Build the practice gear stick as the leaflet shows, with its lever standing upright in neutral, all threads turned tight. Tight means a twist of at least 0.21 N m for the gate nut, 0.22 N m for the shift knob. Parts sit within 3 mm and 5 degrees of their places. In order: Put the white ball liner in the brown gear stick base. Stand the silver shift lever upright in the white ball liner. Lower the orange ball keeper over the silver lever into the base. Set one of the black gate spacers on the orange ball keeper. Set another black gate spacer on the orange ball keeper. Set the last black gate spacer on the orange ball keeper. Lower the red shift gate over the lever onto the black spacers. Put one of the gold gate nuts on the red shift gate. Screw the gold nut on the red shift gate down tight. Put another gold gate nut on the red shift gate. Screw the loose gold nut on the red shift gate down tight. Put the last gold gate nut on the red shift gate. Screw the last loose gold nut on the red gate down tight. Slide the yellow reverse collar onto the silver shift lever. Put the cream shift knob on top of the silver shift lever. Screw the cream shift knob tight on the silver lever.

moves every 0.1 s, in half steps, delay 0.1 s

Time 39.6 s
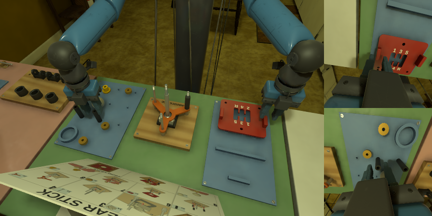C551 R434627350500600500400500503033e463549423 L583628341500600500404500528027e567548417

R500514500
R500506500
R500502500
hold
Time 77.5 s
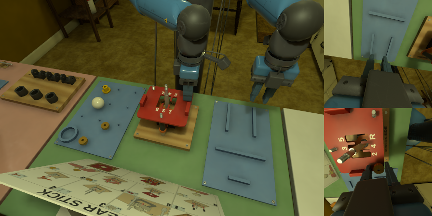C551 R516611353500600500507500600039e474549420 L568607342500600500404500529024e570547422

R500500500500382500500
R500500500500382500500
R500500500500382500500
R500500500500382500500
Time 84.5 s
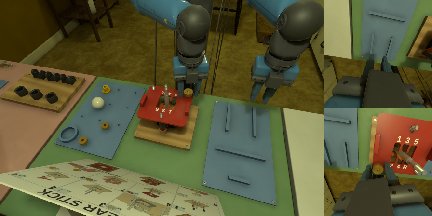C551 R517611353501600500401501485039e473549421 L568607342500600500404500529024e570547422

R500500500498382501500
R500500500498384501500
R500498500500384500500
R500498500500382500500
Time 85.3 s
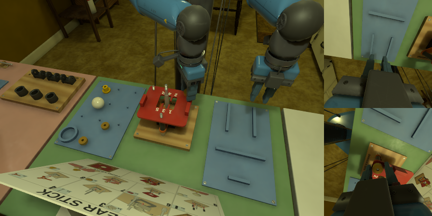C551 R517611353501600500537500407039e473549420 L568607342500600500404500529024e570547422

R500500500498382501500
R500498500498382501500
R500498503500382500481
R500500500500382500500
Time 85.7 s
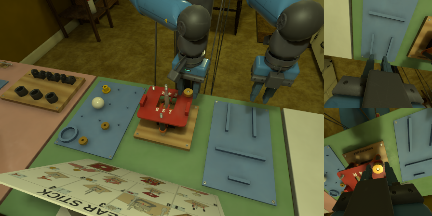C551 R517611353500600500596500471039e474549420 L568607342500600500404500529024e570547422

R500500500500392500500
R500500500500432500500
hold
hold
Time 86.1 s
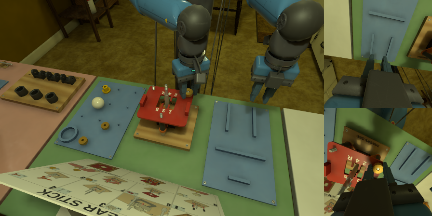C551 R517611353500600500594500534030e474549420 L568607342500600500404500529024e570547422

hold
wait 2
R498500501500546500500
R498500501500592500500
R498500501500608500500
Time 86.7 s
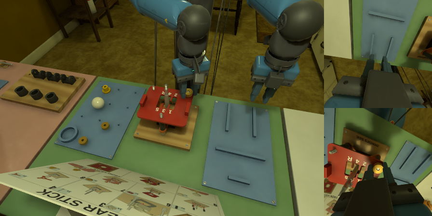C551 R517611353500600500598500520029e474549420 L568607342500600500404500529024e570547422

R500500500500608500500
R500500500500608500500
R500500500500610500500
R500500500500610500500
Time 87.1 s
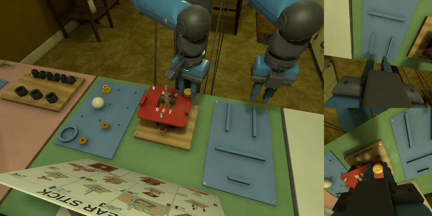C551 R517611353500600500581500442029e474549420 L568607342500600500404500529024e570547422

R500500500500608500500
R502500499500608500500
R502500499500610500500
R502500499500610500500
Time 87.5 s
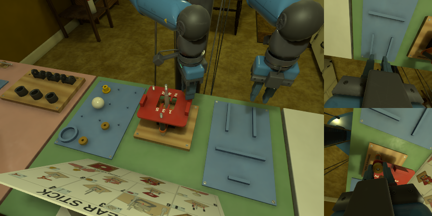C551 R516611353500600500512500401029e473549421 L568607342500600500404500529024e570547422

R502500499500610500500
R502500499498608501500
R500500497498608501500
R500500497500610500500
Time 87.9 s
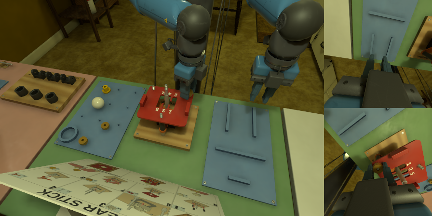C551 R516611354500600500434500425029e473549421 L568607342500600500404500529024e570547422

R500500497500610500500
R500500497500608500500
R499500496498610501500
R499500496498610501500
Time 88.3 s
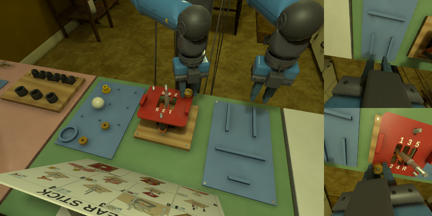C551 R517611354500600501400500498029e474549420 L568607342500600500404500529024e570547422

R499500496498608501500
R499500496498610501500
R498500497498610501500
R498500497498610501500
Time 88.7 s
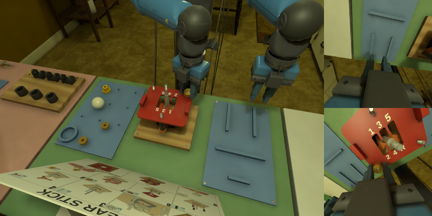C551 R517611354500600501431499573029e474549420 L568607342500600500404500529024e570547422

R498500497498610501500
R498500497498608501500
R498500497498608501510
R497500500498610501500
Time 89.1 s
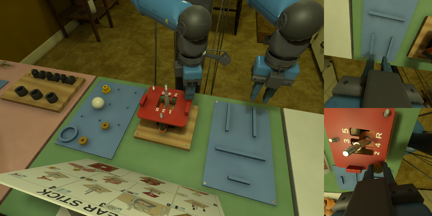C551 R517611353500600501507499600029e474549420 L568607342500600500404500529024e570547422

R497500500498594501500
R497500500500514500500
R500500500500430500500
R500500500500394500500
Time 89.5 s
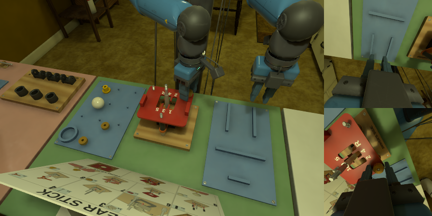C551 R517611353500600501556499583039e474549420 L568607342500600500404500529024e570547422

R500498500500386500500
R500498500500386500500
R500500500500386500500
R500500500500386500500
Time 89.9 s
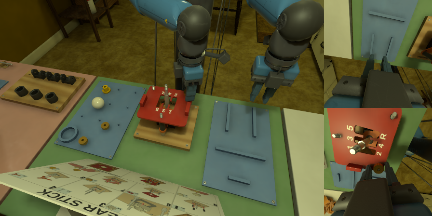C551 R517611353500600500476500597039e474549420 L568607342500600500404500529024e570547422

R498500501500386500500
R500500500500386500500
R500500500501386502500
R500500500501386502500
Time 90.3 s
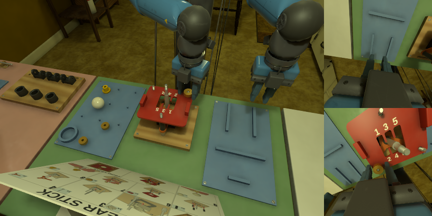C551 R517611353500600500410500545039e474549420 L568607342500600500404500529024e570547422

R500500500500386500500
R500500500502386499500
R500498500502388499500
R500498500500386500500
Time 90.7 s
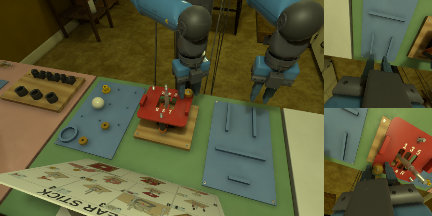C551 R517611353500600500408500460039e474549420 L568607342500600500404500529024e570547422

R500500500500386500500
R500500500500386500500
R500500500500386500500
R500500500500386500500
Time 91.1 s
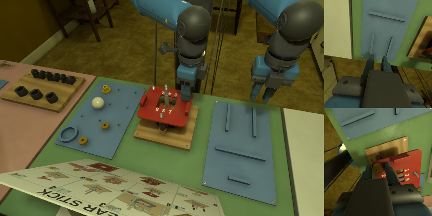C551 R517611353500600500471500404039e474549420 L568607342500600500404500529024e570547422

R500500500500386500500
R500500500500386500500
R500500500500386500500
R501498502500386500500
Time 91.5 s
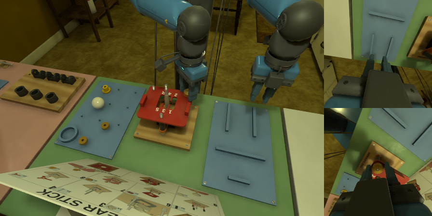C551 R517611353500600500555500416039e474549420 L568607342500600500404500529024e570547422

R500498500500388500481
R500500500500388500500
R500500500500394500500
R500500500500434500500
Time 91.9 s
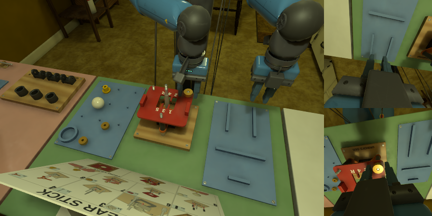C551 R517611353500600500599500487039e474549420 L568607342500600500404500529024e570547422

R500500500500476500500
hold
hold
hold
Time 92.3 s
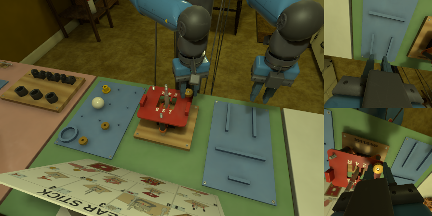C551 R517611353500600500598500518029e474549420 L568607342500600500404500529024e570547422

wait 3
R498500501
hold
hold
R498502501500550500500
R498502501500600500500
R498502501500616500500
R500502500500616500500
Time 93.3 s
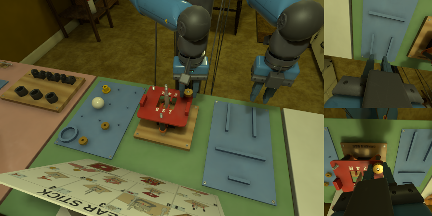C551 R517611353500600500598500481029e474549420 L568607342500600500404500529024e570547422

R500502500500616500500
R500502500500618500500
R500502500500618500500
R502502499500618500500
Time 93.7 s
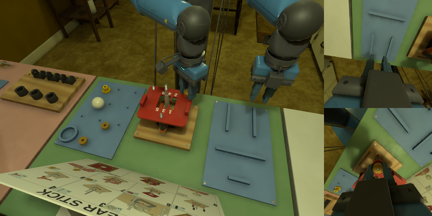C551 R516611353500600500547500412029e474549420 L568607342500600500404500529024e570547422

R502502499500618500500
R502502499500616500500
R502502499500616500500
R500502497500618500500
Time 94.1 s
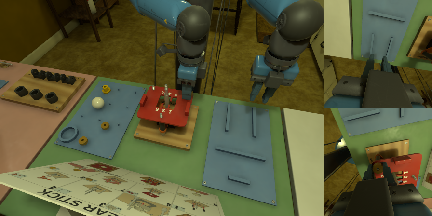C551 R516611353500600500461500408029e473549420 L568607342500600500404500529024e570547422

R500502497500618500500
R500502497498618501500
R500502497498616501500
R499500496500616500500
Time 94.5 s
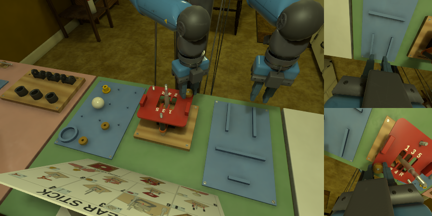C551 R517611354500600500404500472029e473549421 L568607342500600500404500529024e570547422

R499500496500618500500
R499500496498618501500
R499500496498618501500
R499500498500610500500
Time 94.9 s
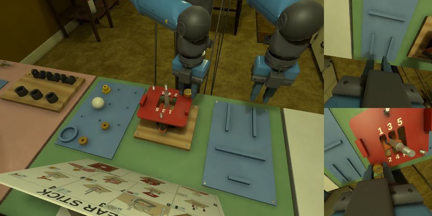C551 R517611353500600500417500556030e474549420 L568607342500600500404500529024e570547422

R500500500500568500500
R502500499500526500500
hold
R502500499
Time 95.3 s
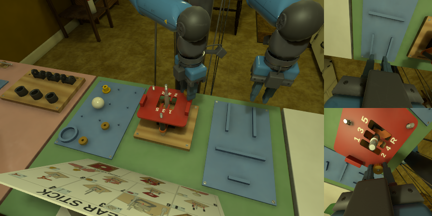C551 R516611353500600500456500590029e474549420 L568607342500600500404500529024e570547422

R502500499500492500510
R502500499500452500500
R500500500500408500500
R500500500500386500500
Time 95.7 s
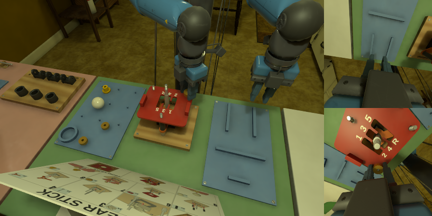C551 R517611353500600500443499582031e474549420 L568607342500600500404500529024e570547422

R500500500500382500500
R500500500500384500500
R500500500500384500500
R500500500500384500500
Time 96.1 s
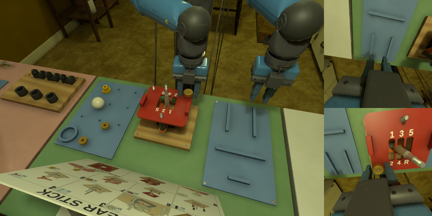C551 R517611353500600500400500509039e474549420 L568607342500600500404500529024e570547422

R500500500500384500500
R500500500500384500500
R500498500498384501500
R500498500498382501500
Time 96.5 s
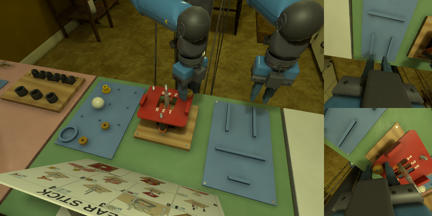C551 R517611353500600500430500428039e473549421 L568607342500600500404500529024e570547422

R500500500501382502500
R498500501501384502500
R500500500500384500500
R500500500500384500500
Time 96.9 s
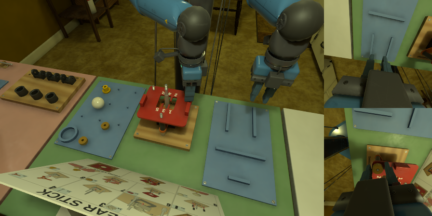C551 R517611353500600499512500401039e473549421 L568607342500600500404500529024e570547422

R500500500500384500481
R500500500500382500500
R500500500500390500500
R500498500500432500500
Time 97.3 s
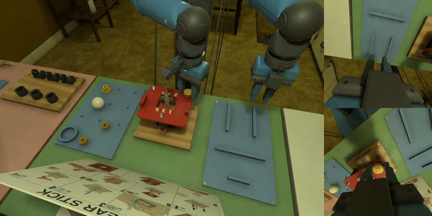C551 R517611353501600500585499447033e473549421 L568607342500600500404500529024e570547422

hold
hold
hold
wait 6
R501496502500548500500
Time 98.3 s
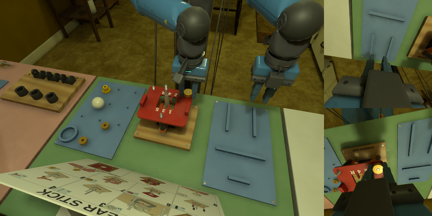C551 R517611353500600500597500474029e473549420 L568607342500600500404500529024e570547422

R501496502500598500500
R500498500499616498500
R500498500497614500500
R501500502500454500500
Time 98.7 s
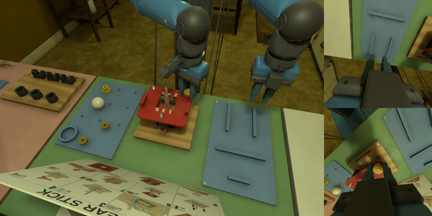C551 R516611353501600499567499426030e473549421 L568607342500600500404500529024e570547422

hold
hold
hold
hold
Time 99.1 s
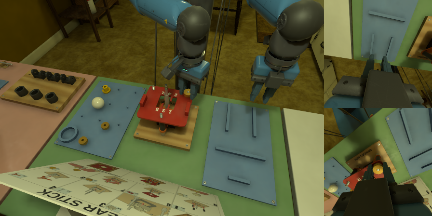C551 R517611353500600500580500440029e473549421 L568607342500600500404500529024e570547422

R500500500500544500500
R500500500500590500500
R500500500500608500500
R500500500500608500500
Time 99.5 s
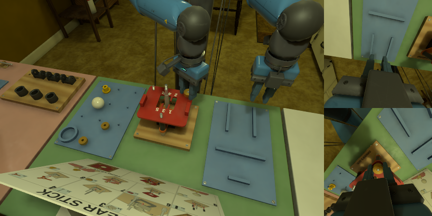C551 R517611353500600500557500418029e473549421 L568607342500600500404500529024e570547422

R500500500499608498500
R500500500499600498512
R497500500500562500500
R498498501501524502500
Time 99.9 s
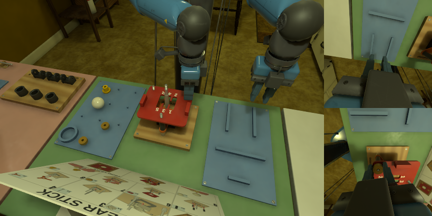C551 R517611353501600499482499402030e473549421 L568607342500600500404500529024e570547422

R500498500
hold
hold
R500500500
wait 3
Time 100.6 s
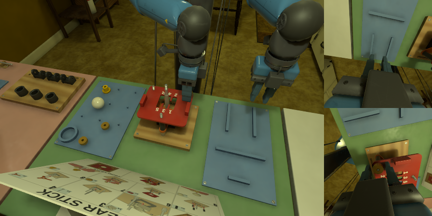C551 R517611353500600499472499404042e473549421 L568607342500600500404500529024e570547422

R497482502
R494466505
R478460511500498500500
R461460521500496500500
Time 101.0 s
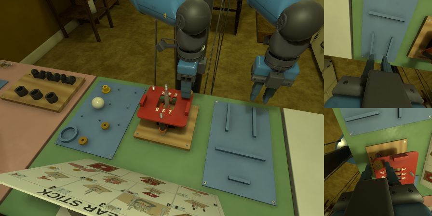C551 R516606354500600499472499404042e473549421 L568607342500600500404500529024e570547422

R441460530502494499500
R423466533502492499503
R406488533500492500500
R394512527501490502500
